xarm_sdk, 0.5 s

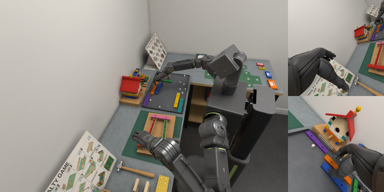R 589 -356 896, -1 1 -100, 95 31 -1, 35, tips 13 16 104, 20 63 106, 5 63 105, -8 34 56, -18 33 50. L 331 401 1181, 32 -13 -94, -86 37 -34, 81, tips 13 10 103, 18 -89 104, 3 -90 105, -11 -90 102, -24 -88 86. Base. Camera 90 776 1845, 38 -65 -66, -89 -45 -7
right.set_servo_cartesian([588.8, -355.7, 896.4, -179.4, -0.7, 107.8])
right.set_gripper_position(365)
right.move_thumb(12.6, 15.6, 104.3)
right.move_index(19.9, 62.7, 105.6)
right.move_middle(5.4, 63.1, 105.1)
right.move_ring(-8.3, 33.7, 55.7)
right.move_little(-18.1, 32.6, 50.3)
left.set_servo_cartesian([330.7, 400.8, 1181.4, -159.9, 0.0, -112.9])
left.set_gripper_position(850)
left.move_thumb(12.7, 10.4, 103.3)
left.move_index(17.7, -89.1, 104.2)
left.move_middle(3.3, -89.6, 105.2)
left.move_ring(-10.5, -90.1, 102.1)
left.move_little(-23.7, -87.9, 85.7)
base.move(0.0, 0.0, 0.0)

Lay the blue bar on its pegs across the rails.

right.set_servo_cartesian([615.1, -427.5, 844.3, -179.8, -0.2, 96.6])
right.set_gripper_position(368)
right.move_thumb(12.8, 15.8, 104.4)
right.move_index(19.9, 62.6, 105.7)
right.move_middle(5.2, 62.3, 104.6)
right.move_ring(-8.3, 34.5, 55.2)
right.move_little(-17.7, 32.5, 49.8)
left.set_servo_cartesian([330.7, 400.7, 1181.4, -159.9, 0.1, -112.9])
